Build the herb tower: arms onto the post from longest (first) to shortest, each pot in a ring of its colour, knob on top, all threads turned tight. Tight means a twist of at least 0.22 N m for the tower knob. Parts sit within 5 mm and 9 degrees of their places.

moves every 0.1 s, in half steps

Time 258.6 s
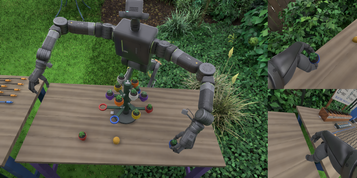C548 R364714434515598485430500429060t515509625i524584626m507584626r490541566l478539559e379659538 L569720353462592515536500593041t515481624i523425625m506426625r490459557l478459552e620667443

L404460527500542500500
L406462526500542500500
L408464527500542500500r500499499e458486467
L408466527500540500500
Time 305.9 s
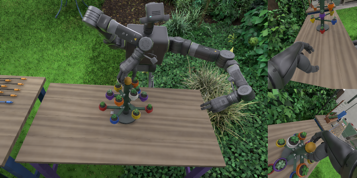C548 R502667418500600501421500439049t515514625i524578625m507579625r490540561l479539555e454605466 L628705409482591537590500543060t515491624i524416625m506416625r490460566l479461559e660664476

R498498501500376500500t500501500
R499498503500376500500r500501503l500501503e386548523
R497498504502378499500r500500502l501500502
R499498503500376500500
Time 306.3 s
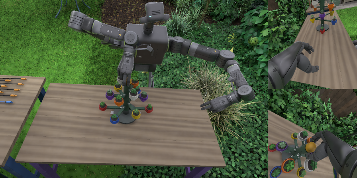C548 R503667418499600501491500400048t515515625i524578625m507579625r490540565l479539559e433614470 L628705409482591537590500543060t515491624i524416625m506416625r490460566l479461559e660663476

R496500502500380500500e410584513
R498500501500382500500r500500501
R499498503502382499500e447600480
R498496501502380499500e466620452
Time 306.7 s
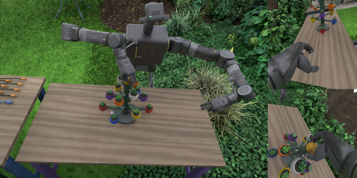C548 R503667418499600500556501417048t515515625i524578625m507579625r490540566l479539559e418631470 L628705409482591537590500543060t515491624i524416625m506416625r490460566l479461559e660664476

R496500500502378499500
R496502500502380499500
R499498503502380499500
R500498504502378499500
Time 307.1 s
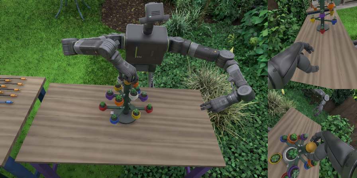C548 R502667418499600500600501491048t515515625i524578625m507579625r490540566l479539559e419646459 L628705409482591537590500543060t515491624i524416625m506416625r490460566l479461559e660664476

R499498503500376500500e569524428
R498500501500376500500e581508431
R498498501500374500500e590494438
R499498503501378502500
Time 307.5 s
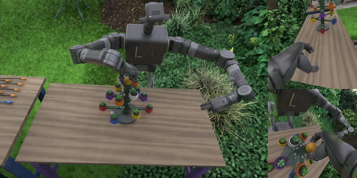C548 R502667418500600500575500566048t515515625i524578625m507579625r490540566l479539559e433649447 L628705409482591537590500543060t515491624i524416625m506416625r490460566l479461559e660663476

R499498503501392502500e585472460
R501500502501414502500e566434488 Le499504498
R499498503499430503500e552392518
R496498505498438501500e557376532
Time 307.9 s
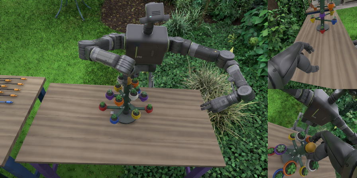C548 R503667418499600500527500596048t515515625i524578625m507579625r490540566l479539559e446638444 L628705409482591537590500543060t515491624i524416625m506416625r490460566l479461559e660664476

R495496503500458500500e546410528
hold
R496500500500496500500
R496500500
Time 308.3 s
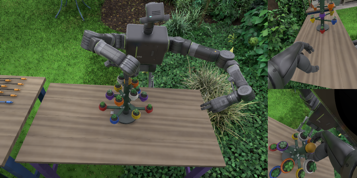C548 R502667418500600500514500599048t515515625i524578625m507579625r490540566l479539559e451627447 L628705409482591537590500543060t515491624i524416625m506416625r490460566l479461559e660664476

hold
hold
R499498503500504500500t500503500i500498500m499498500
R499498503500508500500t500505500i500495500m499495500
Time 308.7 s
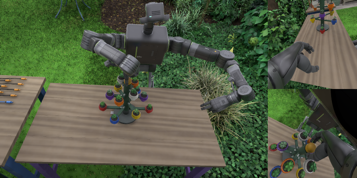C548 R503667418499600500515500599046t515517625i524577625m506578625r490540566l479539559e451627447 L628705409482591537590500543060t515491624i524416625m506416625r490460566l479461559e660664476

R496500502500510500500t500505500m500495500
R496500502500518500500t500505500i500495500m500495500
R497498504500552500500t500499500i500495500m500495500e467492519
R497498504497590499500i500495500m500495500e431504531
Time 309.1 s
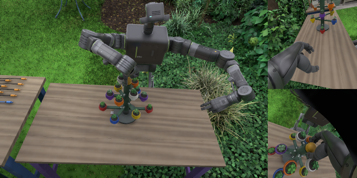C548 R503667418499600500538500593038t514519625i524571625m506572625r490540566l479539559e448627449 L628705409482591537590500543060t515491624i524416625m506416625r490460566l479461559e660664476

R497498504497616499500t501502500i499500500m500499500e403530534
R496500502499622498500t501513498i499496499m500497499r500500499l500500499e395556532
R497498499499626498500t502523495i499492498m500492497r500500497l500500497e399550543
R498496501497626499500t503527492i499488497m499487495
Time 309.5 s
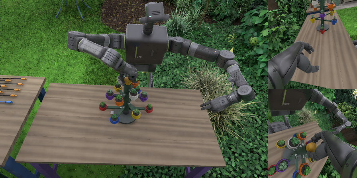C548 R502667418499600501588501547034t514522624i524570625m506572626r490540565l479539558e430633456 L628705409482591537590500543060t515491624i524416625m506416625r490460566l479461559e660664476

R499496503497626499500t503524493r500500497l501501497
R499496503497624499500t502525493i498486497m499485495r500500497e446470579
R498496501496620497500r500500497l501501498
R498496501497616499500r500500497l500500498e487440572
